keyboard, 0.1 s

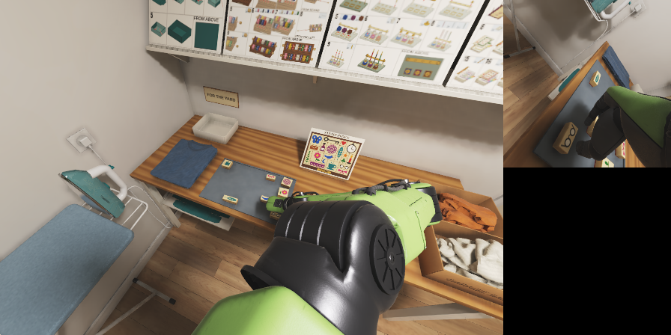R 111 750 394, 17 94 29, -92 5 38, 16, tips 15 25 124, 15 69 125, 6 43 74, -10 40 66. Base. Head -52 49. Camera 828, 0 75 66, 100 0 0

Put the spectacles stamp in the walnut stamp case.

> f3 z20 thumb 1 -3 0 index 0 3 0
